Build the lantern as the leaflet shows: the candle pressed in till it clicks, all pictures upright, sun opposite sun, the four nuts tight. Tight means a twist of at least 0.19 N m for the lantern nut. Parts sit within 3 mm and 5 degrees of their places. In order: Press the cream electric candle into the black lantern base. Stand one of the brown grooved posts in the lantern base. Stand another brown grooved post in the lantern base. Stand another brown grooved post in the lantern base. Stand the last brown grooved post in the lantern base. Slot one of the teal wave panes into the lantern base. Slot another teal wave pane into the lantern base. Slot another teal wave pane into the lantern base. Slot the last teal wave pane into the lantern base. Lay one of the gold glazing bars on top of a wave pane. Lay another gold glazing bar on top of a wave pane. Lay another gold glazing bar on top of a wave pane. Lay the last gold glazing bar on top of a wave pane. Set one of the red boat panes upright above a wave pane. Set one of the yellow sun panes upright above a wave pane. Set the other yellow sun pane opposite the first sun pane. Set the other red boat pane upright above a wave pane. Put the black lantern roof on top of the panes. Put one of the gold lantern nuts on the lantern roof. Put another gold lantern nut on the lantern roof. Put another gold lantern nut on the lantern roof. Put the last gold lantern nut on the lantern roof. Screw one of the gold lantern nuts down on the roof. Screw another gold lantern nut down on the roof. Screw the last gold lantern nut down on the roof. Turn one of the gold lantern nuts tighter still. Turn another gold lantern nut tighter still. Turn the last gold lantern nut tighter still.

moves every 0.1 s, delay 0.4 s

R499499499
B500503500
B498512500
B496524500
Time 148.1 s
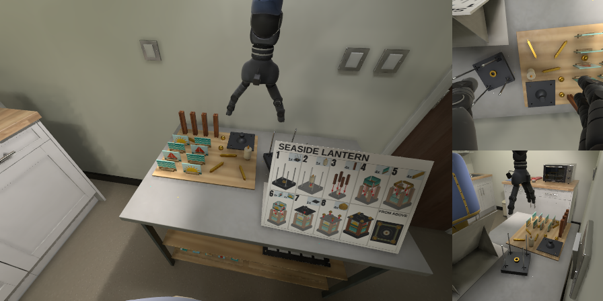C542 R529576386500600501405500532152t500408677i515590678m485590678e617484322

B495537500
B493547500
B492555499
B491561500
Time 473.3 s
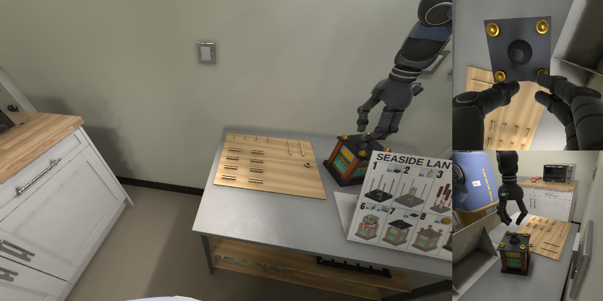C542 R624586371501600501521501402024t500476676i515523678m485523678e659471270

R500504491500450500500e496493495
R499506491500450500500e496494497
R499508492500454500500e505505499
R500508494500460500500e519523500
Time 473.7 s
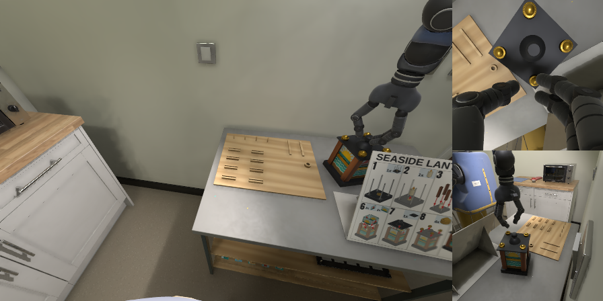C542 R625588368501600501581500442024t500476676i515523678m485523678e658467267

R500511495500471500500e523530502
R500511496500482500500e517525503
R498506498500491500500e509514504
R498501499e504507503
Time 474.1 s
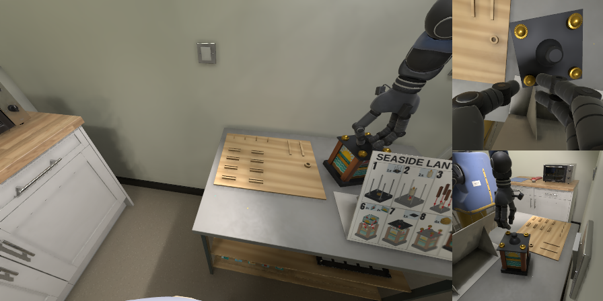C542 R625591365501600501600499505024t500476676i515523678m485523678e660469266

Re502504502
hold
R499499499
R499503499
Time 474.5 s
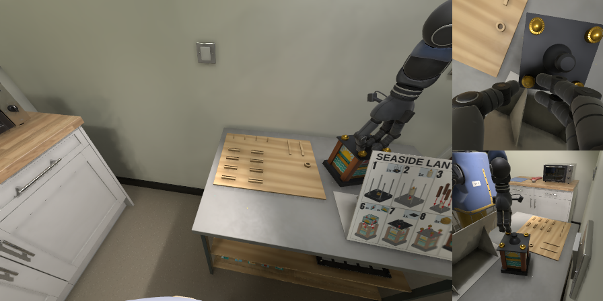C542 R625595364500600501598499522024t500476676i515522678m485523678e664475266

R498508499e506512505
R498512499e509518506
R499513500e510520506
R499509499e508516504
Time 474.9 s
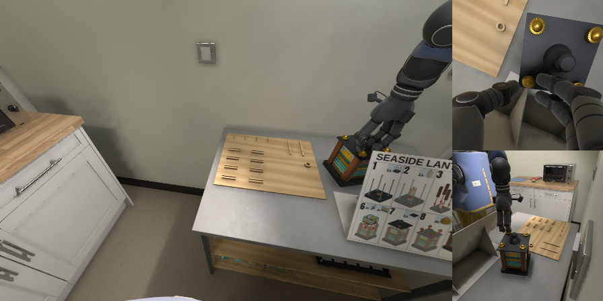C542 R625596364500600501598499522024t500476676i515522678m485523678e664475266

hold
hold
hold
Ri500498500m500499500
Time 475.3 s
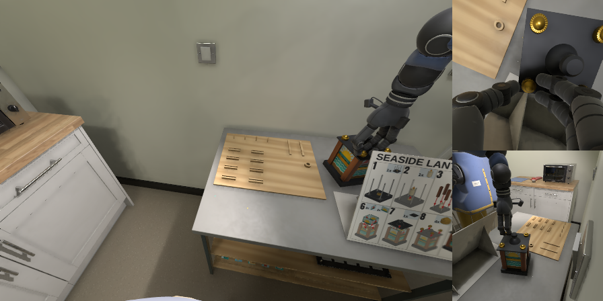C542 R625601364500600501598500522024t500476676i515522678m485523678e667481268

Rt500505500i500494500m500495500
hold
Rt500505500i500494500m500495500
Rt500505500i500494500m500495500
Rt500500501i500499499m500495500
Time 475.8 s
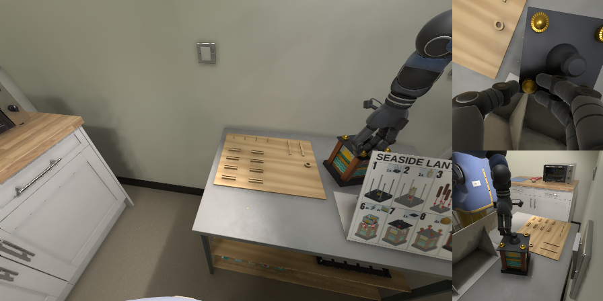C542 R625601364500600501598499522022t500477676i515521678m485522678e668482268

R499499499t500502499i500497498m500499499
Rt500505497i500494497m500497498
Rt500508497m500496498
R499499500500512500500
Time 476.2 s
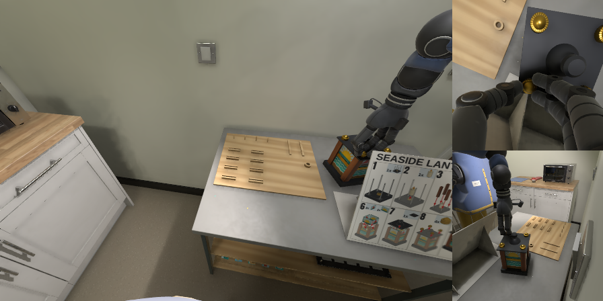C542 R625601364500600501598499522013t500481677i515517679m485517679e668482268

R499499500500532500500t500506498
R499499500500545500500t500506498
R499499500500549500500t500507497i500494498m500495498e505510502
R499499500500549500500t500509497i500493498m500495498
R499499500500550500500t500509496
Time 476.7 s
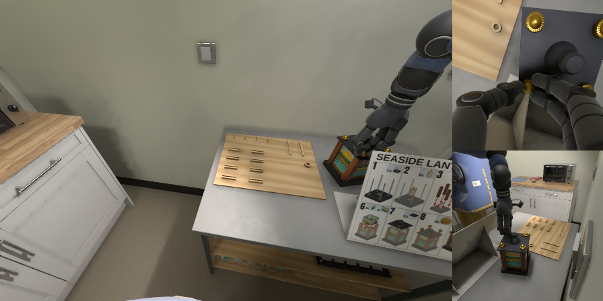C542 R625601364500600501600500501011t500482676i515515678m485516678e669483268

R500499500499550500500e505511502
R500499499500549500500
R499499499500549500500
R499499499500550500500e505510502
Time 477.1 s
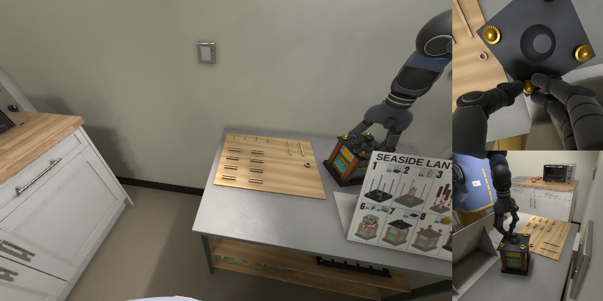C542 R625601364500600501570501429010t500483676i515515678m485516677e671488268

R499499499499550500500
R499499499500549500500
R499500499500549500500t500504499i500497499m500499500e504510501
R499500498500550500500
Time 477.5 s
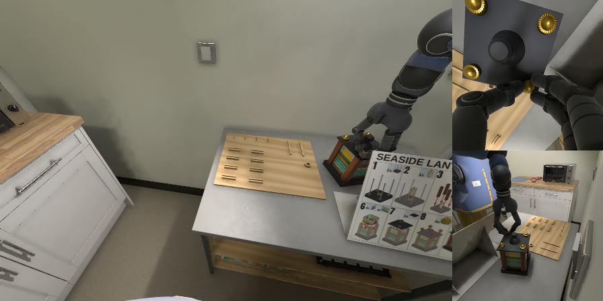C542 R625601364499600501515501401009t500483676i515514678m485515677e673491268

R498500499499550500500
R499500499499549500500e503509502
R498500499500549500500
R498500498500549499500
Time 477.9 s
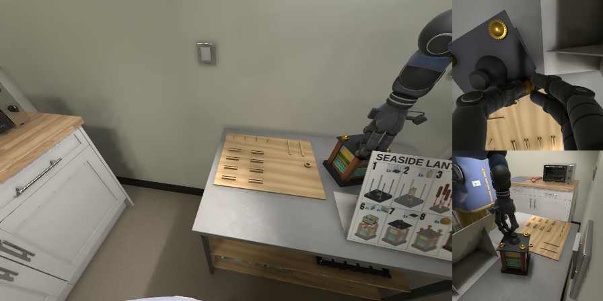C542 R626601364500600501446501416010t500483676i515514678m485515677e675494268

R498500498500549500500e503509502
R498500499500549500500
R498500499500548500500e501502500
R498500499500547500500e497493500
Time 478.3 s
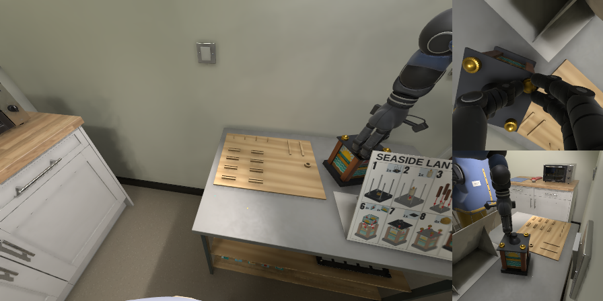C542 R626601364500600501402501481010t500483676i515514678m485515677e676498269

R497500499500546500500e498494499
R497499499500539500500
R498500499500522500500i500498499
hold
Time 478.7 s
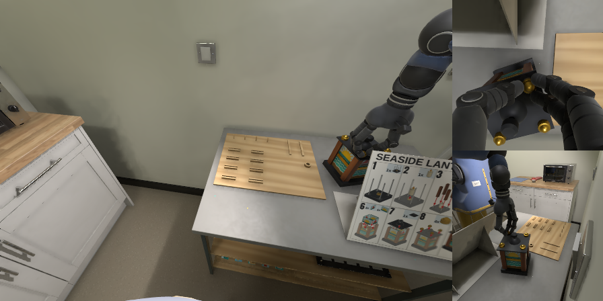C542 R626601364501600501409500540010t500483676i515514678m485515677e676497269

Rt500504499m500499500
hold
R498499500t500502499i500498500
Rt500501500i500499500m500499500e498496500
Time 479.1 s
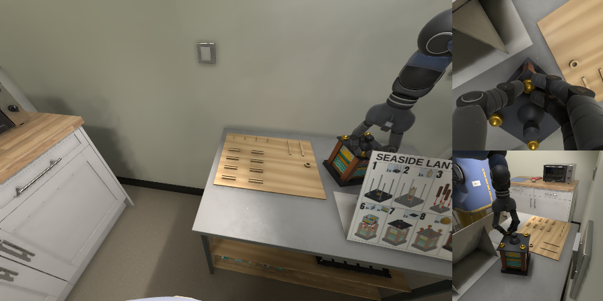C542 R626601363501600501429500571010t500483676i515514678m485515677e676497269

R498498500500492500500t500499500i500501500m500501500e494486498
R498498500500474500500t500497500i500503500m500503500e493484498
R498499500500459500500t500496500i500504500m500505500
R499499500500453500500t500496500i500504500e497493499
R500499500500451500500i500503500
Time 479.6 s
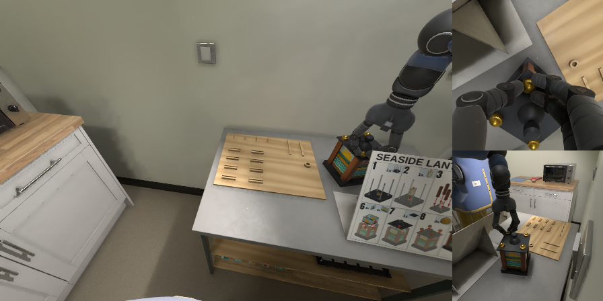C542 R626601363501600501426500568011t500482676i515515678m485515677e674494268

R499498500500450500500e497493499
R498499500500450500500i500503500m500501500
R498498501500451500500m500502500e496493500
R499498500500453500500e499499501
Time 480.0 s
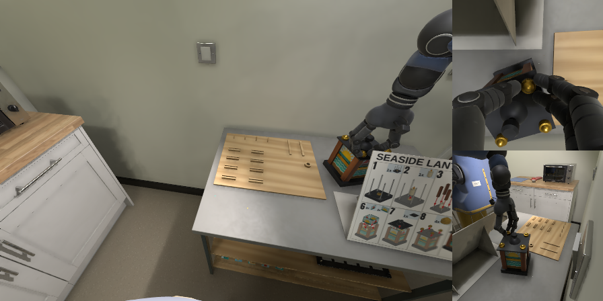C542 R626601364501600501401500510020t500477676i515519678m485520677e672490268

R498498500500454500500t500499500
R498499499500453500500
R498498500501452500500e497495500
R498498500500451500500
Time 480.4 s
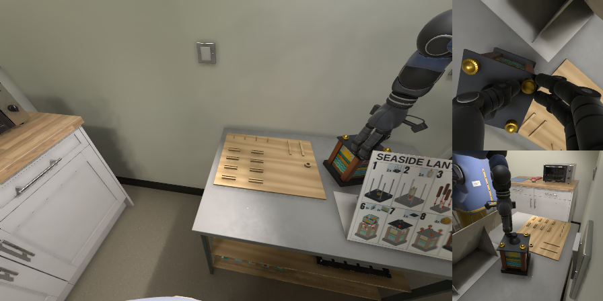C542 R626601364500600501418501443022t500477676i515522678m485522677e671487268

R498499499500451500500e495492501
R498499500500451500500
R498498499500451500500
R498498499500451500500e494492500
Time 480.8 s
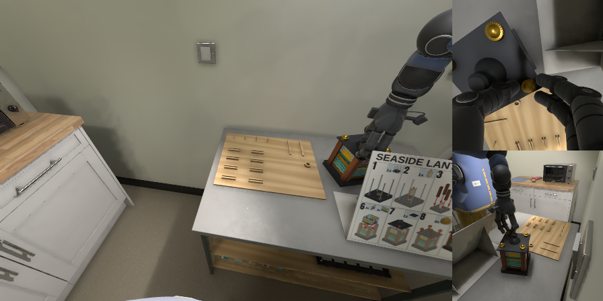C542 R626601364500600501474501404024t500476676i515522678m485522677e669485268

R498499499500450500500
R498498499500449500500e494490500
R498498499500448500500
R498498499501448500500e493490499
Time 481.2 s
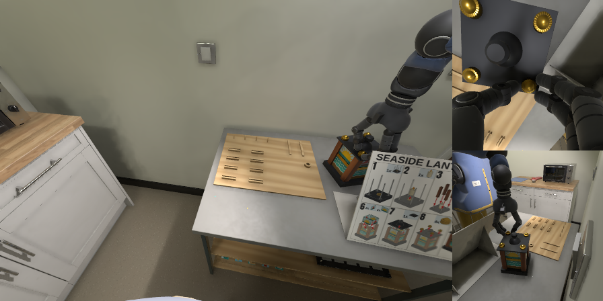C542 R625601364500600500543500410024t500476676i515522678m485522677e667480268

R498499498501448500500
R499498498500449500500
R499499499500457500500e494492502
R499499499500475500500
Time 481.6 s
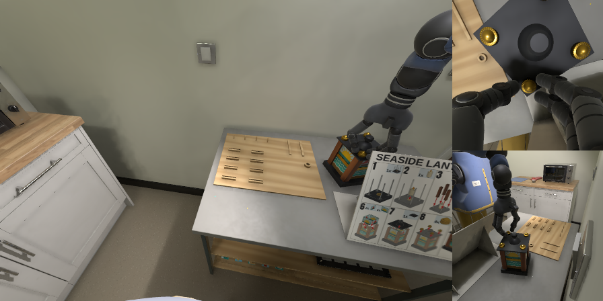C542 R625601364500600500593500464024t500476676i515522678m485522677e663476268

hold
hold
hold
Rt500505500i500495500m500496500
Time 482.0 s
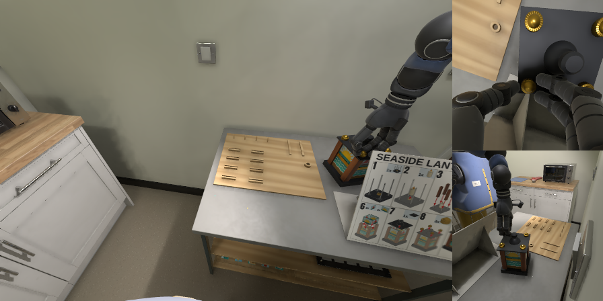C542 R625601364500600501597499522024t500476676i515522678m485522677e661472268

hold
Ri500495500
Rt500505500i500495500m500496500
Rt500499500i500495500
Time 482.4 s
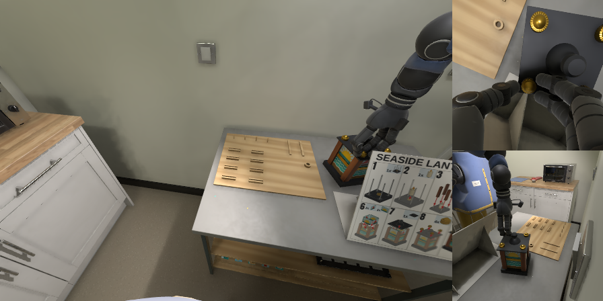C542 R625601364500600501598499522022t500477676i515521678m485521677e661472268

Rt500499500i500500499m500496501
Rm500500501
Rt500505499i500496499m500499500
Rt500509497i500493498m500497498
hold
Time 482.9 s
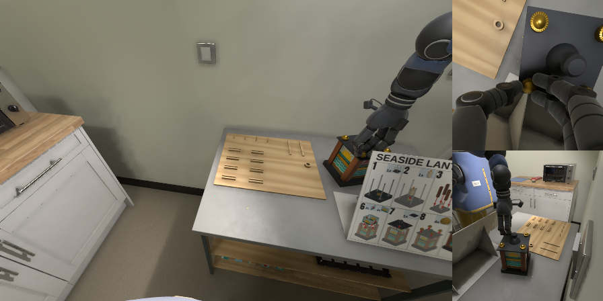C542 R625601364500600501598499522014t500479677i515517678m485516678e661472268

R499499500500508500500m500496498e506510502
R499499500500527500500
R499499500500544500500i500493498
R499499500500551500500t500507497m500496498
R499500500500552500500t500507498m500497499
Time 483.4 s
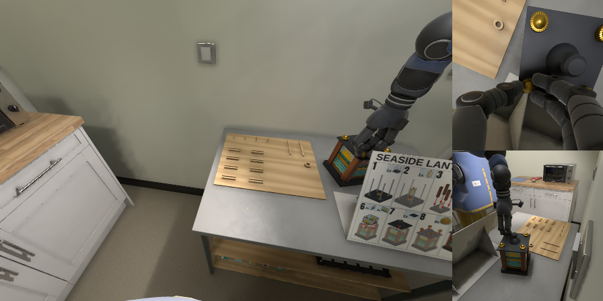C542 R625601364500600501598499518011t500482676i515516678m485515677e662473268

R499500500500551500500t500504499i500497499m500499500e508513502
R499500500500550500500
R500500500500550499500
R500500499500550500500e507513501
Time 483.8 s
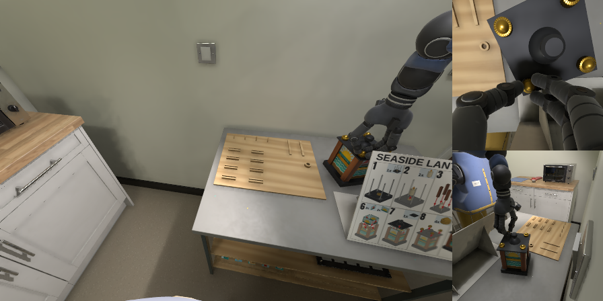C542 R625601364500600501588501452009t500483676i515515678m485514677e666479268

R500500499500549500500
R500500499499549500500
R500500499499550500500e506512503
R499500499500550500500
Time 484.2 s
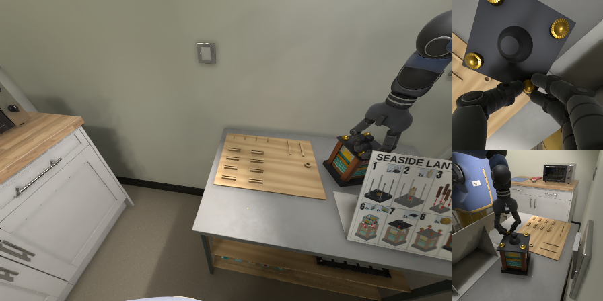C542 R625601364500600501534501406010t500482676i515515678m485515677e669483268

R499500498500550499500e505510501
R499500498500550500500
R499500498500550500500e505510501
R499500498499550500500
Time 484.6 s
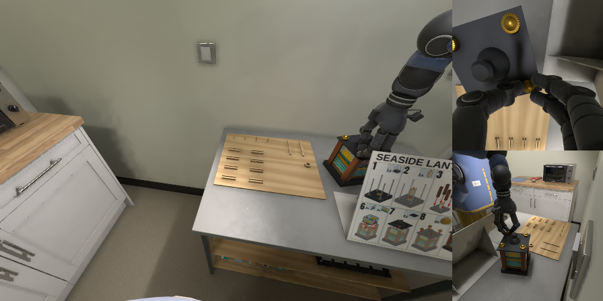C542 R626601364500600501464501407010t500483676i515515678m485515677e671487268

R498500498499549500500
R498500498500549500500e504510501
R498500498500550500500
R498500498500550500500
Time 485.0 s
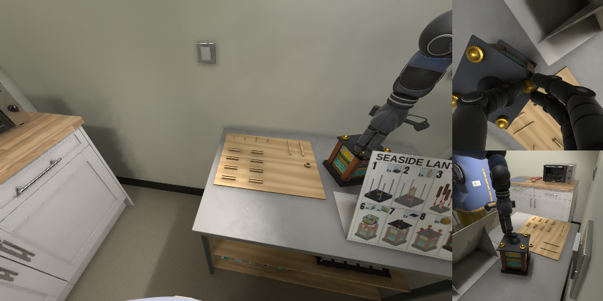C542 R626601364500600501411501454010t500483676i515515678m485515677e673491268

R498500499500550500500e504509501
R497500499500549500500
R497499499500539500500
R498500499500520500500
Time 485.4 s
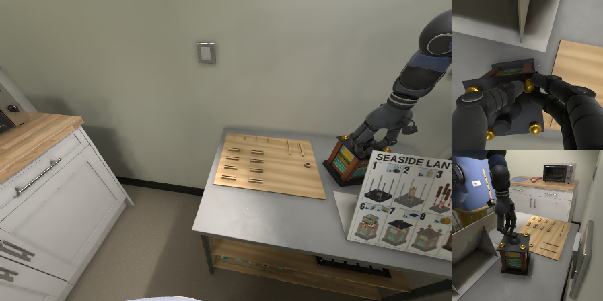C542 R626601364500600501403500524010t500483676i515515678m485515677e675494268

hold
hold
R498499500t500503499i500498500e497495501
R498498500500496500500t500501500i500499500m500499500e494488500
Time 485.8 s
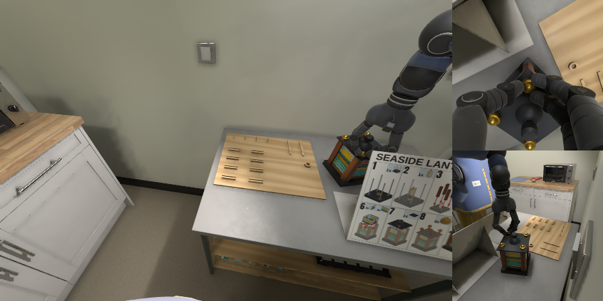C542 R626601364500600501429499570010t500483676i515515678m485515677e676497268

R498498500500480500500t500499500i500501500m500501500e492484499
R498498500500463500500t500498500i500502500m500503500
R499499500500454500500t500497500i500504500m500504500e496491499
R500499500500452500500t500496500i500505500m500505500
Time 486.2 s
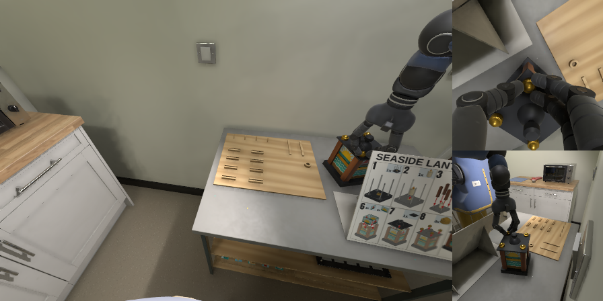C542 R626601364500600501428500569010t500482676i515515678m485515677e674494268

R499499500500451500500
R498499500500452500500i500503500m500503500e497494500
R498498500500454500500i500502500
R498497500501453500500i500502500m500502501e500500500
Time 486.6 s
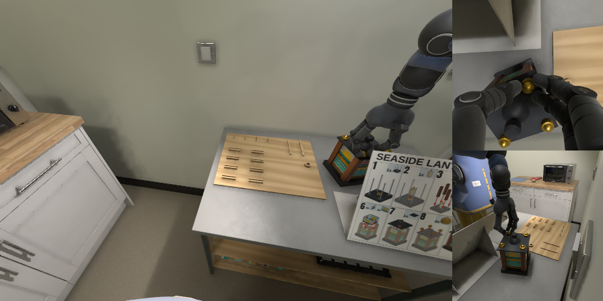C542 R626601364500600501401500516018t500478677i515518678m485519677e672489268

R499498499500452500500
R499499499500451500500
R498499500500451500500e495493501
R498499500500451500500
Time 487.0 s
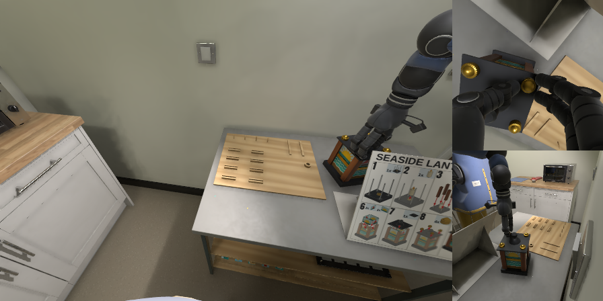C542 R626601364500600501419501442023t500477677i515522678m485522678e671486268

R497498500501451500500
R498498500501450500500e495492500
R498498499500450500500
R498498499500451500500e493490502
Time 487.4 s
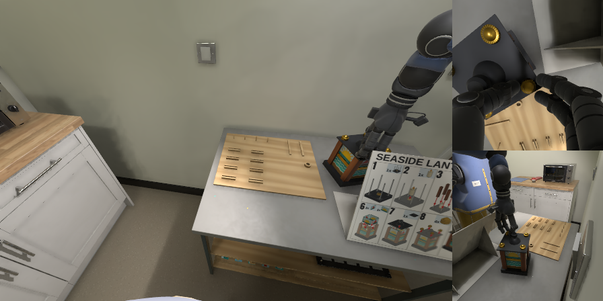C542 R626601364500600500468500405023t500477677i515522678m485523678e669484268

R498498499500451500500
R498498499501449500500
R498499499501448500500e493491500
R499499499500449500500
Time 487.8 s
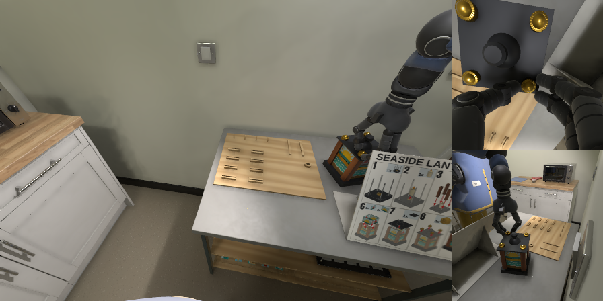C542 R625601364500600500539500408023t500477677i515522678m485523678e666479268

R498498499500449500500
R498499499500448500500e492490501
R499500498500452500500
R498499498501469500500
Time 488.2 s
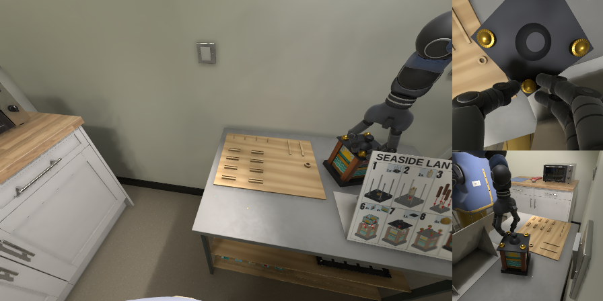C542 R625601364500600500594500467023t500477677i515522678m485523678e663474268

hold
R499498499500498500500
hold
hold
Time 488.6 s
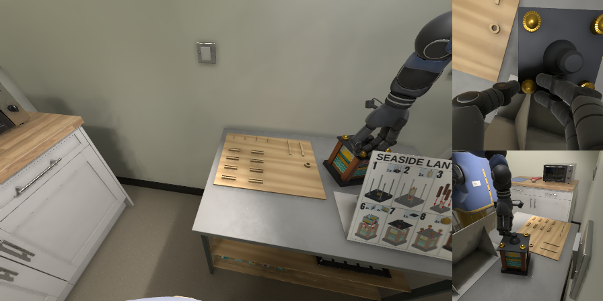C542 R625601364500600501598500520023t500477677i515522678m485523678e660470268

hold
hold
Rt500505500i500495500m500494500
hold
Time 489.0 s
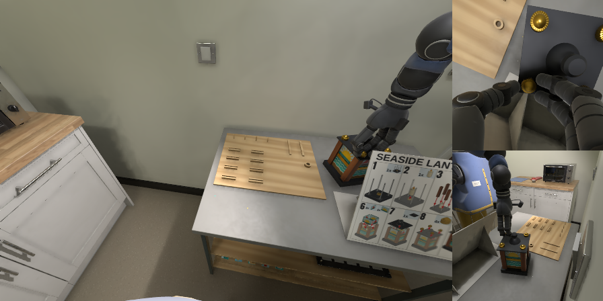C542 R625601364500600500598500522023t500477677i515522678m485523678e660470268

Rt500505500i500495500m500494500
Rt500501500i500495500m500494500
R499499500i500495500m500494500
Rt500503499i500498499m500498499
Rt500508497i500497498m500497498
Rt500511496i500495497m500495497
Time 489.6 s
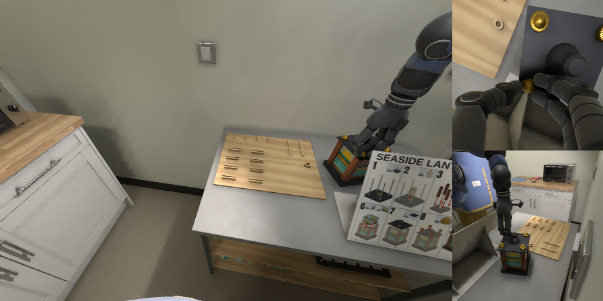C542 R625601364500600500598500522014t500481677i515518678m485517678e660470268

R498499500500511500500t500511496i500494497m500494497e507510501
R499499500500531500500i500493498m500493497
R500499500500546500500
R500500500500552499500t500504499i500497500m500495499
R500500500500553499500t500503499i500499500m500497499e510514502
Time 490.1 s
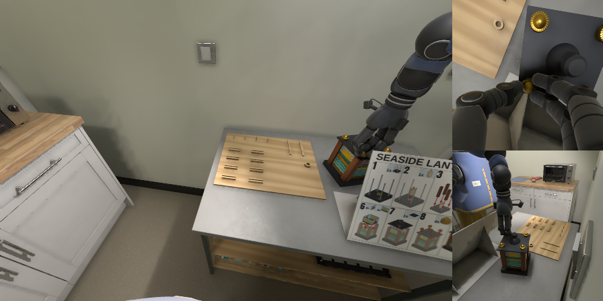C542 R625601364500600501599500517010t500483676i515516677m485515678e661471268

R500500500500553500500
R500500499500552500500e509514501
R500501499500551500500
R500500499500551500500e507513501
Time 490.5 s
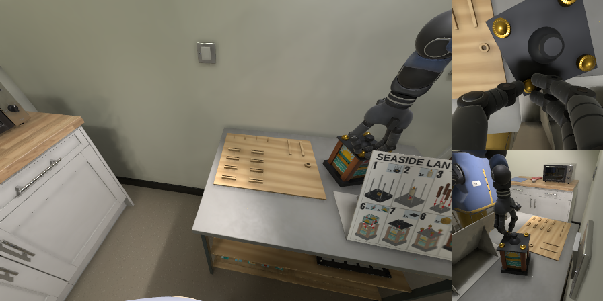C542 R625601364500600501586500449009t500483676i515515678m485514678e665477268

R500500499500551500500
R500501499499550500500
R500500498499550500500e506511502
R499500498499550500500
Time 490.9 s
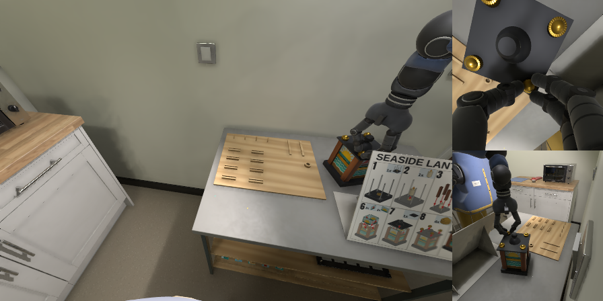C542 R625601364500600501521501402009t500483676i515515678m485514677e668482268

R499500498500550499500
R500501498500550499500m500499500e506512501
R499500498500550500500
R499500497500550500500e505510501
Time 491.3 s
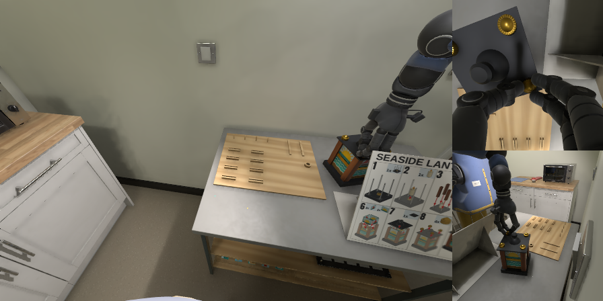C542 R626601364499600501451501413009t500483676i515515677m485514677e671486268

R499501497499550500500
R498501498499550500500e504510502
R498501498500550500500
R498500498500550500500e505510501
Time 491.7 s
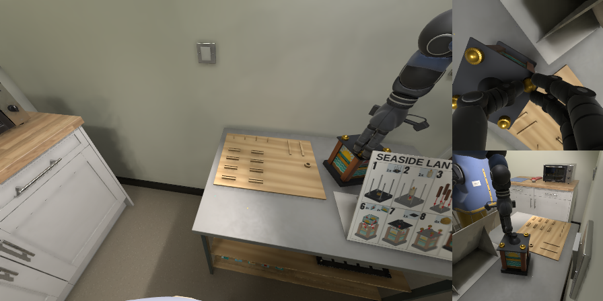C542 R626601364500600502406501466009t500483676i515515677m485514677e673490268

R498501498500550500500
R498501498500549500500e504509501
R498500498500534500500
R498500499500515500500
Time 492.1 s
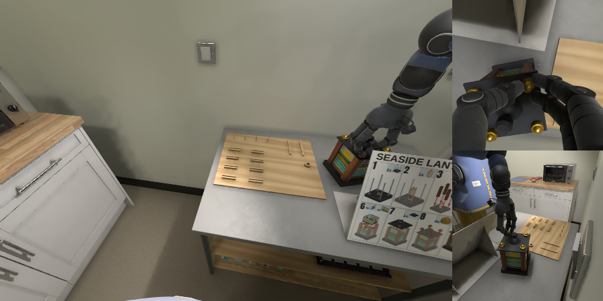C542 R626601364500600502404500528009t500483676i515515677m485514677e674493268

hold
hold
R498500499t500503499e499498500
R498499499500497500500t500501500e496491499
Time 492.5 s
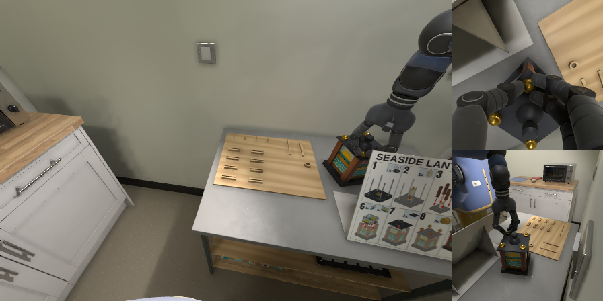C542 R626601364501600501428500570009t500483676i515515677m485514677e675495268

R498499499500481500500t500499500i500501500m500501500e493485499
R498499500500463500500t500498500i500502500m500502500
R499498500500454500500t500497500i500504500m500504500e496492499
R499499500500451500500t500496500i500505500m500505500
